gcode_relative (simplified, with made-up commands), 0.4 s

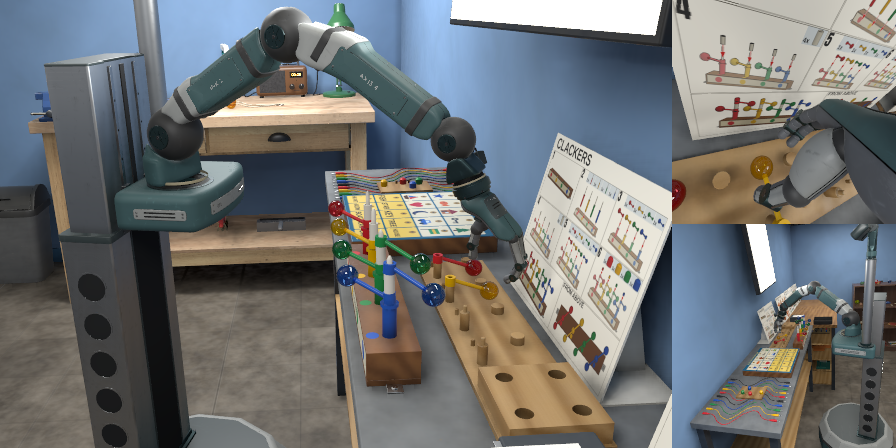R 707 -151 83, -13 26 -96, 82 -52 -25, 64, tips 15 7 124, 24 87 125, 6 87 125. Base. Camera 657 -1297 541, -19 93 -32, 98 19 -2

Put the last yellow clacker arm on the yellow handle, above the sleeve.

G91 G1 X0.5 Y-0.2 Z-6.4 A0.0 B0.0 C0.0 S53.3
M100 (thumb) 0.0 7.0 0.1
M100 (index) 0.1 -5.7 -0.6
M100 (middle) 1.0 -4.3 0.0
